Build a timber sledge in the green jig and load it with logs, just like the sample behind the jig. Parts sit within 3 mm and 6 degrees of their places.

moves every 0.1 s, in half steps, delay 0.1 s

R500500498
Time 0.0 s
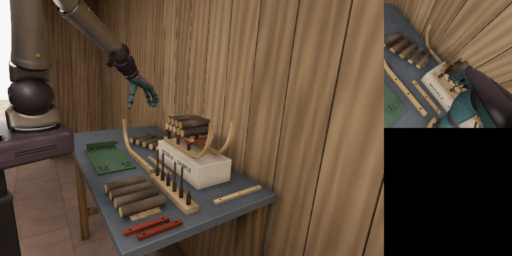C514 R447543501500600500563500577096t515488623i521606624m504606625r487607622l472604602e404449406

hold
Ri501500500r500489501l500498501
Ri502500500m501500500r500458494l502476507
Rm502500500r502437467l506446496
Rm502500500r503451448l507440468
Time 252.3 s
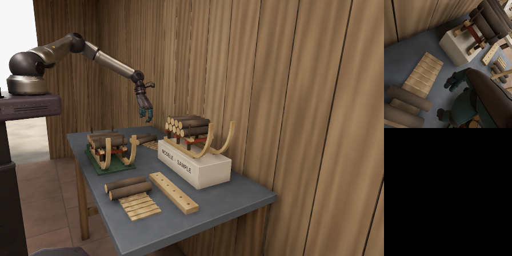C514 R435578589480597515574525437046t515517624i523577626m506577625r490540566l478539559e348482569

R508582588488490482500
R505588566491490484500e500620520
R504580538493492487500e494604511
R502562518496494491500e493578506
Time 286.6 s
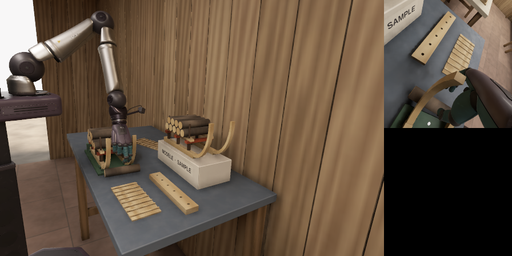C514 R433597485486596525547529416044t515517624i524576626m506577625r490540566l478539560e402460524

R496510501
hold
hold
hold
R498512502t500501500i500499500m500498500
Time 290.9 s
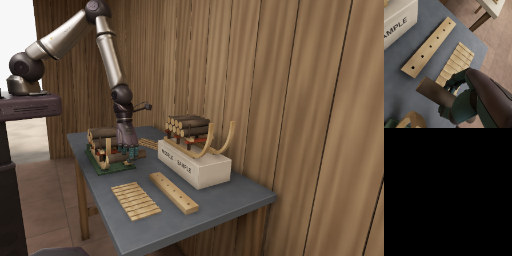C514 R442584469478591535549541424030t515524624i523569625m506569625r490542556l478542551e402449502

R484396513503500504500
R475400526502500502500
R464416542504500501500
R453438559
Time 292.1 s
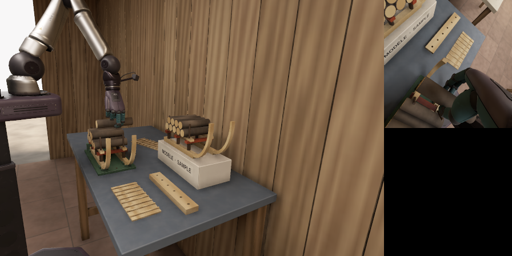C514 R419563502474588540548548426030t515524624i523569625m506569625r490542556l478542551e367434523

R448542574
R459550557
R471554538
R482550524
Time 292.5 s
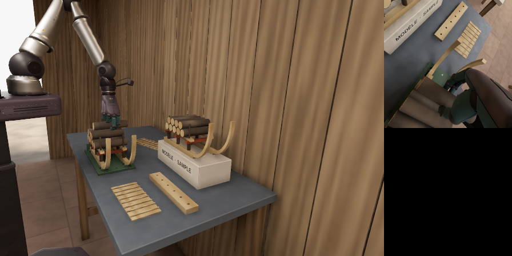C514 R411571515474588540547548426030t515524624i523569625m506569625r490542556l478542551e366438530

R490538512
Rt501523494r500501500
R498506500
hold
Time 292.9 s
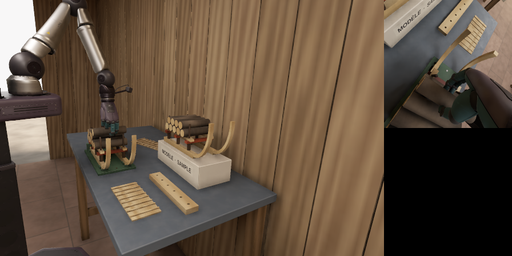C514 R409577517474588540547548426030t515524624i523569625m506569625r490543556l478542551e369440532

hold
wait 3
R501500496
hold
hold
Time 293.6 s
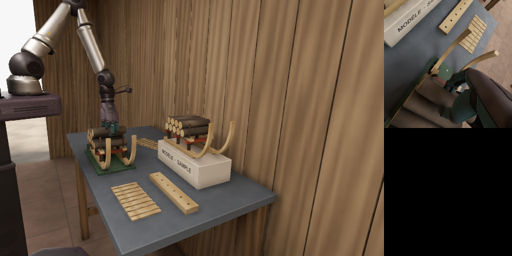C514 R409577517474588540547548426030t514524624i523568625m506569625r490543556l478542551e370440532

hold
R496514493503500495500
R494528489506502491500
R494532489
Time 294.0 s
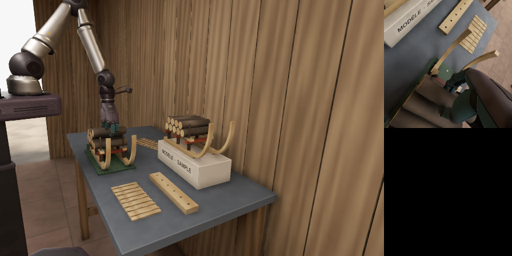C514 R409579517475588541548548427030t514523624i523568625m506569625r490543556l478542551e374440529

R496526493
hold
hold
hold
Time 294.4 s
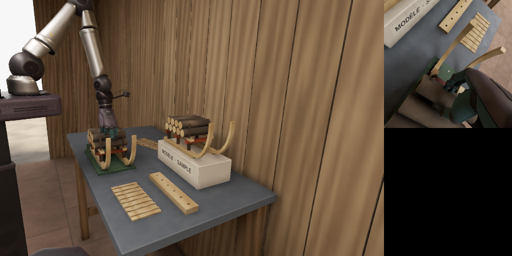C514 R409583516478588543549548427030t515523625i523568625m506568625r490543556l478542551e379441526

hold
R500498500t502524493m500491497
R500496500
R502496502
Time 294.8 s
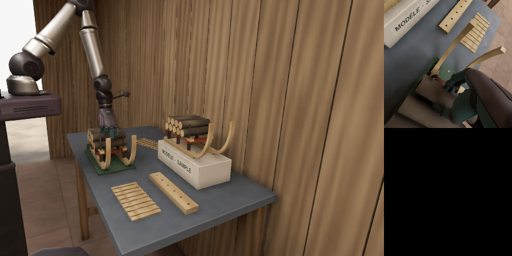C514 R409583516478588543549548427030t515523624i523568625m506568625r490543556l478542551e378441526

R504496501
R504500501
R502504500
hold
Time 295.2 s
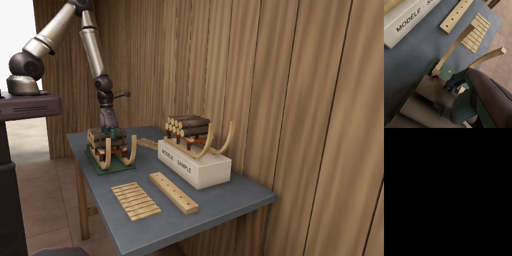C514 R409583517478588543549548427030t515523624i523568625m506568625r490543556l478542551e378442527

hold
hold
Rt500512498i500494499m500495499
R498500498t500501500i500500501m500499500
R498498498t500498500i500502500m500502500
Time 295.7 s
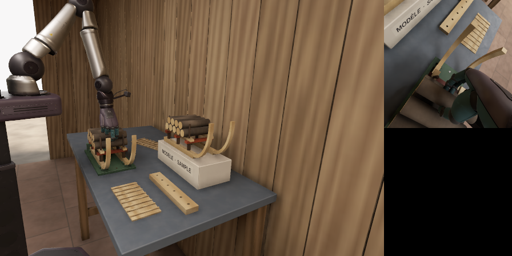C514 R409583517478588543549548427032t515522625i523568626m506568625r490543556l478542551e378442527

R500494498t500497500i500505500m500505500
R501488494t500493499i500509499m500509500r500499502l500499501
R504480487t500494499r500500504l500500503
R507468484498500500500t500497500r500499504l500499503
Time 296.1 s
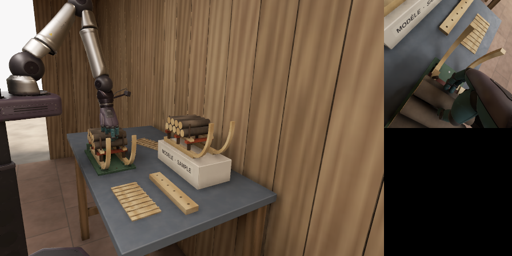C514 R410581516478588543549548427046t515515624i523576625m506577625r490542558l478541552e377441527

R509458486496500501500i500501500m500501500l501498506
R509454506490500500500t500501500r500497504
R508454531482500500500r500498504l500500503
R507458564473500499500r500499505l500500502
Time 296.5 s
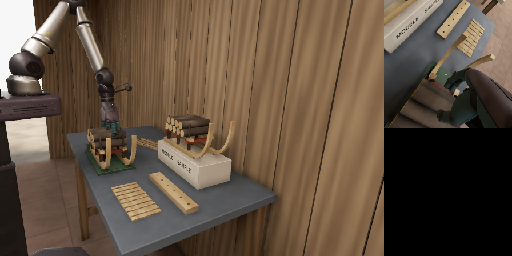C514 R411574516478590538548544424047t515515624i523577625m506578625r490540563l478539558e365440534

R508460590465498499500r500500502e357570621
R509462606461498498500r500500502e348604627
R509464616459496498500e355634619
R510466618459494498500l501500500e379640598
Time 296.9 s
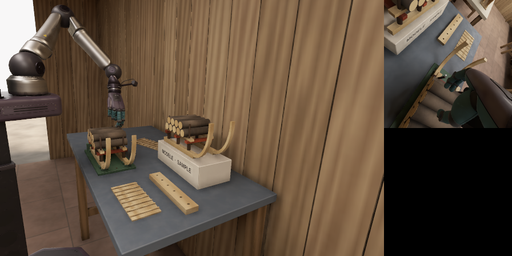C514 R413567533478596516550525417047t515516624i523577625m506578625r490540566l478539559e339456555

R509470616461492500500e412642577
R508482602465494499500e448616553
R507498584471494500500e473604540
R503514556478496500500e488590531
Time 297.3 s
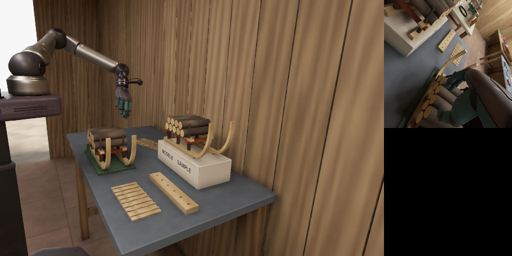C514 R415563551479598494553506415047t515516624i523577625m506578625r490540566l479539559e327478566

R503524534484496501500e497572523
R501520514
hold
hold
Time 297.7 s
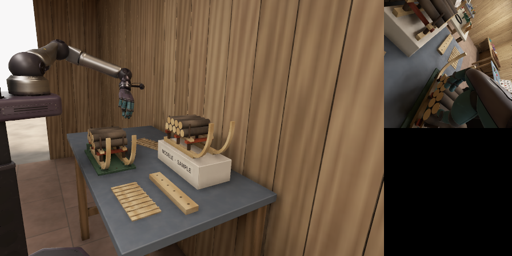C514 R415567556479597486554500416047t515516624i523577625m506578625r490540566l479539559e326487569

hold
R499482496502500498500t500494500i500507500m500506500
R499462496505500493500
R497436496509500486500m500505500
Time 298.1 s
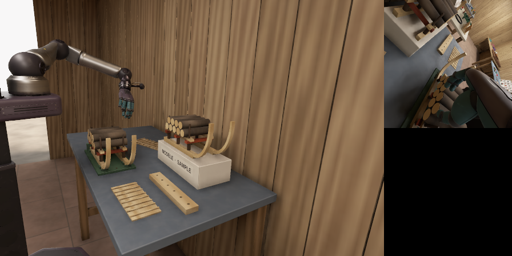C514 R415564556480597487554500416056t515511624i523583625m506582625r490540566l479539559e325485569

R497420495511500484500
R497422495511500485500
R499438494508500488500e467488486
R501464496505500493500e479504496
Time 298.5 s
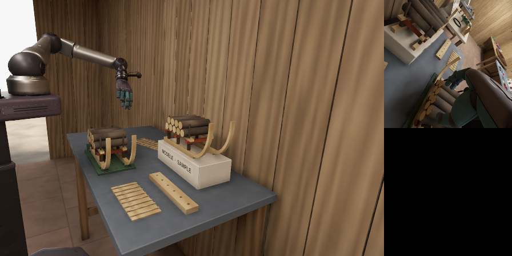C514 R415551556489599493554500416059t514510624i523584625m506584625r490540566l479539559e318479565

hold
hold
hold
hold
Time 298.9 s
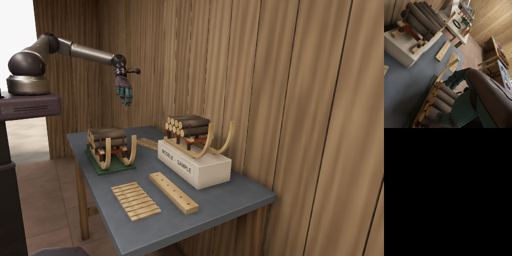C514 R415549556491599494555500416059t514510624i523584625m506584625r490540566l479539559e317480565

hold
hold
hold
hold
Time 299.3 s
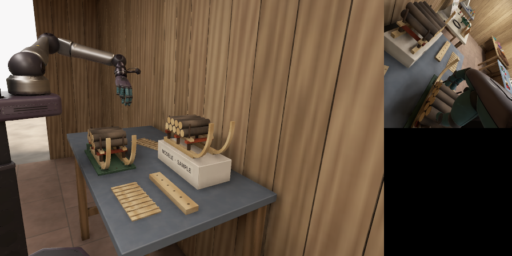C514 R415549556491599494555500416059t514510624i523584625m506584625r490540566l479539559e317480565

hold
hold
hold
hold
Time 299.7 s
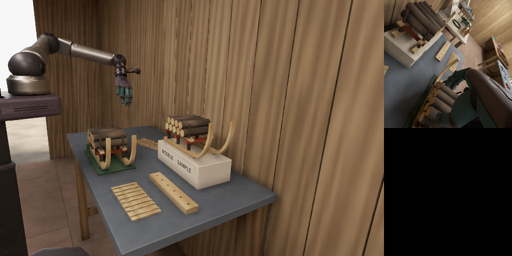C514 R415549556491599494555500416059t514510624i523584625m506584625r490540566l479539559e317480565

done
